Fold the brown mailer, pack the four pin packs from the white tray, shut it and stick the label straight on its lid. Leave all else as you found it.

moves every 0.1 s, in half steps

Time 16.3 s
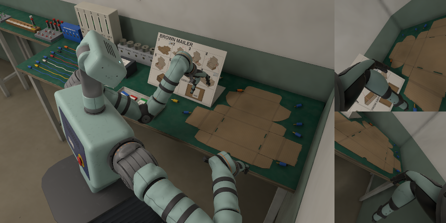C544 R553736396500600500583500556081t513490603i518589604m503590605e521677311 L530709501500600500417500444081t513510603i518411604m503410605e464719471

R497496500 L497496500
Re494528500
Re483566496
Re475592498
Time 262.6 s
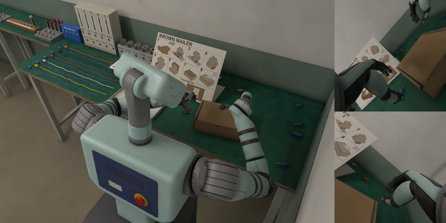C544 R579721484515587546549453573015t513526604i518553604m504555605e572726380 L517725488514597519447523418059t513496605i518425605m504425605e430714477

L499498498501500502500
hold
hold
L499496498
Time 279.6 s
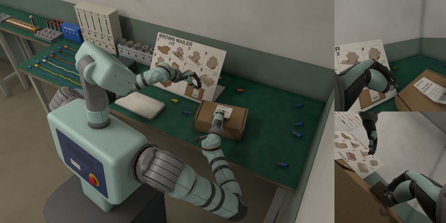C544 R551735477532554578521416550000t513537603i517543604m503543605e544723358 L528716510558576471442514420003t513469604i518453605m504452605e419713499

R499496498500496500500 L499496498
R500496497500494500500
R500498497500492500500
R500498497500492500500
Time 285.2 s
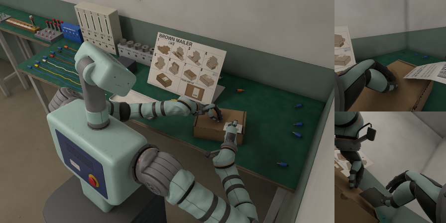C544 R559724448532554578521416550020t513523605i518556605m503555605e547707330 L550737476559576471442514420001t513469604i518453605m503457603e438722479

Lm500490505
R497492503 L495498504m500489505
R495474510 L481472514500498500500m499488505e488486526
R490458519 L464446529500496500500m499490504e478478545
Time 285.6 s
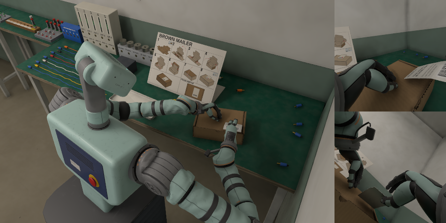C544 R559722449532554578521416550020t513523605i518556605m503555605e549706331 L548735477559576472443514419006t513469604i518453605m503448607e437721481

R481466536 L449442539500496500500m500501499e468490536
R474484549499498498500 L440454550500496500500m500506498
R472494553500496500500 L438458554500496500500m500506497
R474502555500496500500t500500499 L438460554500496500500
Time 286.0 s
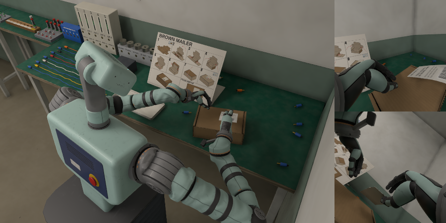C544 R555718459531555578521416551020t513523605i518556605m503555605e551708341 L537725487560576474445514417004t513469604i518453605m503451606e428720489

R475506554500496500500e503524558 L438460554500494500500
R475506551e500520555 L441458551
R480502538500496500500e500514543 L455466539498496501500
R486500523e500506527 L470476523
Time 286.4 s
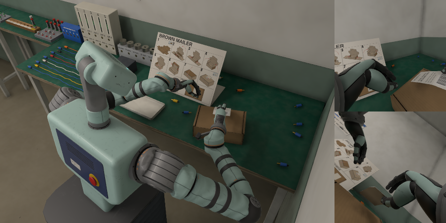C544 R550720470529555579519416551020t513523604i518556605m503555605e551713352 L525717498560576476449514415004t513469604i518453605m503452605e419718495

R492500509 L484488509500498500500
Rt501500501 L494494502
R499498498
hold
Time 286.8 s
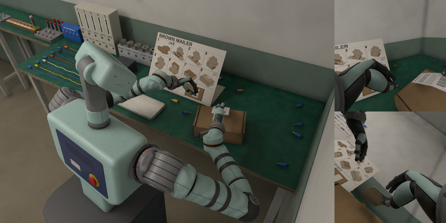C544 R549720472529555579519416551021t513522605i518556605m503555605e551713353 L524716500561576476449514415004t513469604i518453605m503452605e417717496

hold
Rt500501500
hold
hold
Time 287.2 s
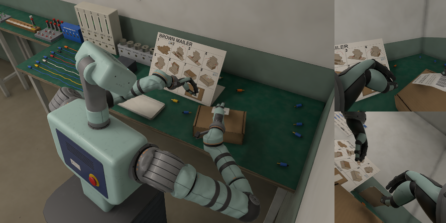C544 R549720472528555579519416551020t513523605i518556605m503555605e551713353 L524716500561576476449514415004t513469604i518453605m503452605e417717496

Rt499500500
hold
hold
hold
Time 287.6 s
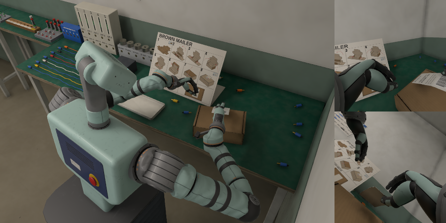C544 R549720472528555579519416551020t513523605i518556605m503555605e551713353 L524716500561576476449514415004t513469604i518453605m503452605e417717496

hold
hold
R499508496
R500520494500502500500
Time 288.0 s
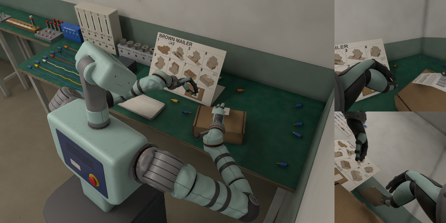C544 R549721471529555579519416551020t513523605i518556605m503555605e551714353 L524716500561576476449514415004t513469604i518453605m503452605e417717496

R499520496
R497514497t500499500
R495514494t500499499
R495516491
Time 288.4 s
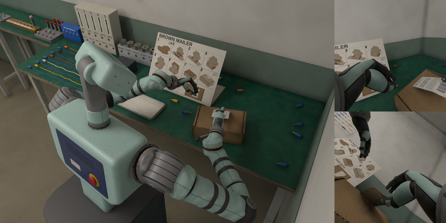C544 R549726470529555579520416551020t513523604i518556605m503555605e549717352 L524716500561576476449514415004t513469604i518453605m503452605e417717496

R496518490
R496518490
R495518491
R496520493t500500501e493508498
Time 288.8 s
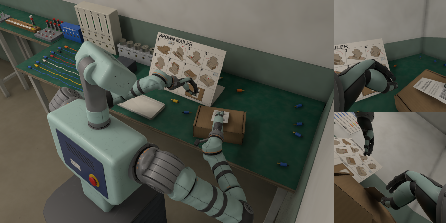C544 R549731468529555579520416551021t513522604i518556605m503555605e546720350 L524716500561576476449514415004t513469604i518453605m503452605e417717496

R496518495e494506500
R497514497
hold
R499500498
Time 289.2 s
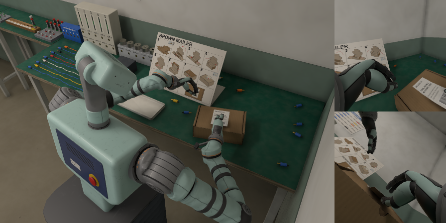C544 R549734468529555579520416551021t513522605i518556605m503555605e545721349 L524716500561576476449514415004t513469604i518453605m503452605e417717496

Rt500501500
hold
hold
hold
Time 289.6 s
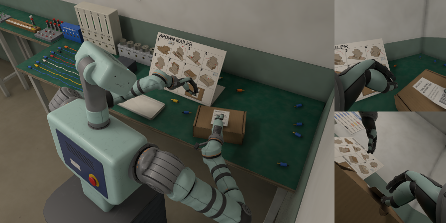C544 R549734468529555579520416551020t513523605i518556605m503555605e545721349 L524716500561576476449514415004t513469604i518453605m503452605e417717496

L535516483
L573536468
L585544463
L586544462e570494465
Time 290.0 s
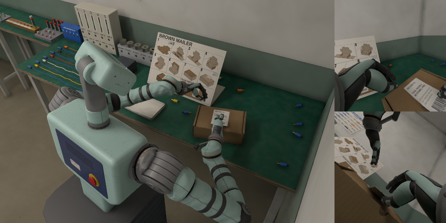C544 R549734468529555578520416551020t513523605i518556605m503555605e545721349 L537722495560576476449513415004t513469604i518453605m503452605e428718490

L583546465e569488464
L577548470502498499500e565488459
L554542477
Rt500499499 L529534488
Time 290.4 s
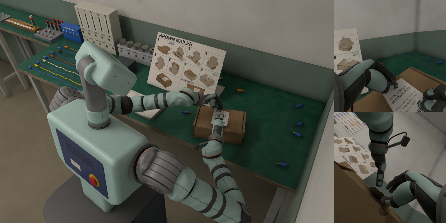C544 R549734468529555578520416551020t513523605i518556605m503555605e545721349 L553733488560576476450514415004t513469604i518453605m503452605e441716483

L510526494
L499520496
L493512485
Rt499500500 L490512474m500500501
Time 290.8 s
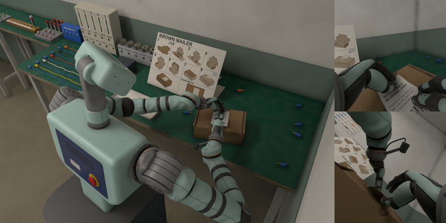C544 R549734468529555579519416551021t513522604i518556605m503555605e545721349 L554737486561576477450515415005t513469604i518453605m503450605e442717480

L491514468
R499498498t499500501 L492514470m500504501
R499498496 L496514480m500505501
R499498493 L498514489t500499500m500502500
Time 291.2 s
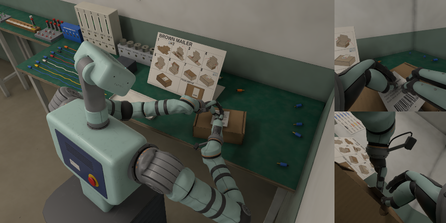C544 R548734467529555579519416551021t512522605i518556605m503555605e545721349 L553737482562576478450516415006t513469604i518453605m504448606e441720478

R498496491t500501500 Lt500494498i500503499m500503499
R497496487 Lt501491497i500506498m499505498
R495496486 Lt501490496i499506497
R498496489 Lt501490496i499507497m499507498
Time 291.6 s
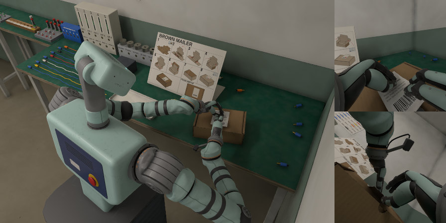C544 R548734465529555579519416551020t512523605i518556605m503555605e544721347 L553737481562576478450516415000t513463603i518456604m504447605e441720478

Lt501489495i499507497
Lt502488495i500509497m500508498
Lt503488494i500510496m500508498
hold
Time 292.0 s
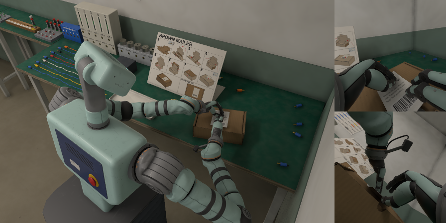C544 R548734465529555578520416551020t512523605i518556605m503555605e544721346 L553737481562576478450516415000t512460601i519456604m505449604e441720478

Lt502493497i498508497m499506499
Lt502501501i498502499m499503500
R496494493 L497504497t501507502i499499500m499501501
R493488480 L497494497
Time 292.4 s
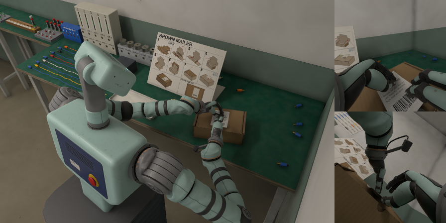C544 R548734464529555579520416551020t512523605i518556605m503555605e544720345 L553737481561576477450515415000t511462602i517455605m504448604e441720478

R496480459 L498492491
R500470433e507462438 L494492484t501499500i500501500m499503500
R508458418e509446426 L491498484t502490497i500506498m500504499
R517452419e508436424 L494508490t503484493i499511495m500506497e498500501
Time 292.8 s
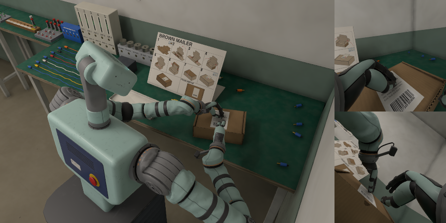C544 R549728450529555578520416551020t512523605i518556605m503555605e546712332 L552737478561576477450514415000t512463602i518455604m503451604e441721477

R520456435e504438438 L494510490t500506502i500497501m500500501
R517466456e500452457 L493508482m500500502
R510478475e500472476 L492508473t501508502i501497501
Re501490492 L491508468
